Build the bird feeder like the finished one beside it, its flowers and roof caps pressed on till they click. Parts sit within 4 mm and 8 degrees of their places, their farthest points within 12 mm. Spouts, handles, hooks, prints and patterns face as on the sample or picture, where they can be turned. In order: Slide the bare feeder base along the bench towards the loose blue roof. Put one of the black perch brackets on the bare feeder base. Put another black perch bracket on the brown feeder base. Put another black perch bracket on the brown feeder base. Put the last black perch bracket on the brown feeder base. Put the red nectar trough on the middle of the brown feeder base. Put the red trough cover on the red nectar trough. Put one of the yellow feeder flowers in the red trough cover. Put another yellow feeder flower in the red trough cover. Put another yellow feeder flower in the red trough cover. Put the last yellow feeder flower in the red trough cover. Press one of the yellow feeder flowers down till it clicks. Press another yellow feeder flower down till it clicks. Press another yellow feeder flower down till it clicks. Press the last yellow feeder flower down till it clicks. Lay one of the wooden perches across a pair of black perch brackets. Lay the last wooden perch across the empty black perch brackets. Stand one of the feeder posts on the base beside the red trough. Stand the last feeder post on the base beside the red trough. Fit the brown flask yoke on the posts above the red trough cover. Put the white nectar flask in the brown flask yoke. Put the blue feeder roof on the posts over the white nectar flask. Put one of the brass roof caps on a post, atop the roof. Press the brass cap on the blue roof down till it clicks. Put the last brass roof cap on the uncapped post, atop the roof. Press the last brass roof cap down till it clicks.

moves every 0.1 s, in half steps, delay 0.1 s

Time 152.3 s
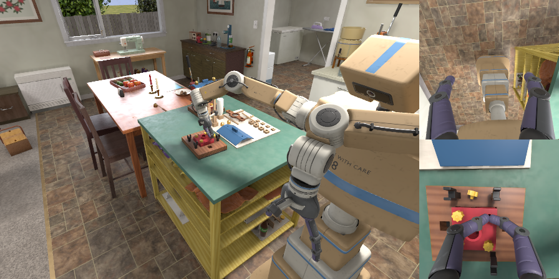C532 R498677537523597513549500413000t500493643i500507643e530586503 L548629342500600500447500585126t500575646i500426647e605556331

Rt500496503i500507504
R505496498t500500503i500503504
R505498498t500501502i500501503
R506498496t500504500i500497501
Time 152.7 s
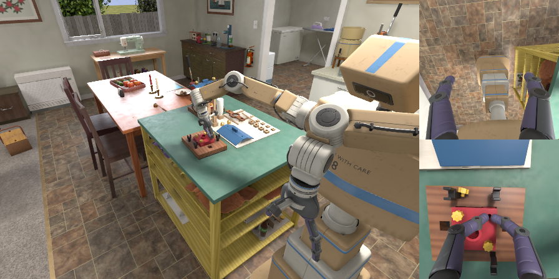C532 R498677537523597513549500413002t500492646i500511646e530586503 L548629342500600500447500585126t500575646i500426647e605556331

Ri500495500
R507496498i500495500
Rt500504498i500495497
R506496502502500501500t500505498i500494497
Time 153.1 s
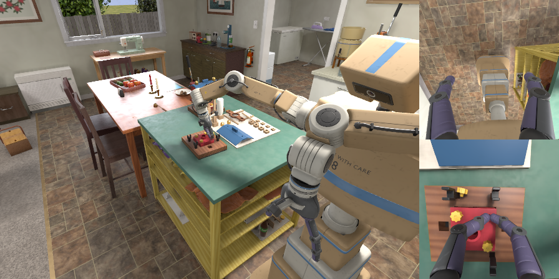C532 R499678537523597513549500413000t500494646i500508647e530586504 L548629342500600500447500585126t500575646i500426647e605556331

hold
R504496501
hold
R503494499
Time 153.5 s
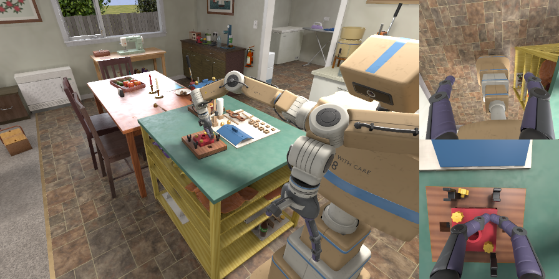C532 R498678537523596513549501413000t500495646i500508647e530586504 L548629342500600500447500585126t500575646i500426647e605556331

R501494498t500503498i500495498
R503496497
hold
R508496497
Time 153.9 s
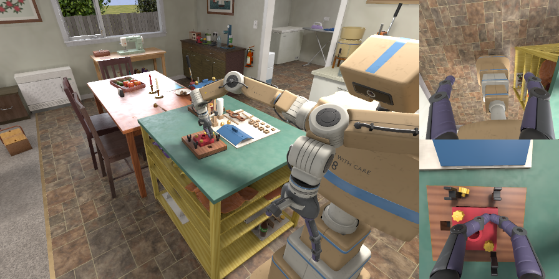C532 R498678537523596513549501413000t500495646i500508647e529586503 L548630342500600500447500585126t500575646i500426647e605556331

Rt500503499
hold
Ri500496498
hold
R504498500
R504500500
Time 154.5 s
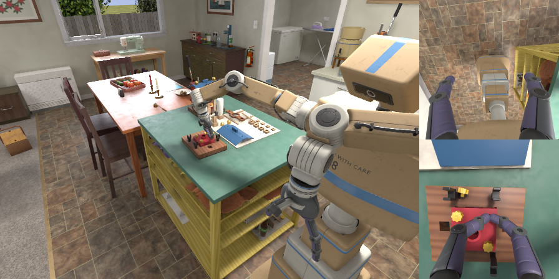C532 R498678537523596513549501413000t500495646i500508646e530586504 L548629342500600500447500585126t500575646i500426647e605556331

R504502500
Rt500504498i500494497
R505496498t500507497i500489496
Rt500509496i500487494
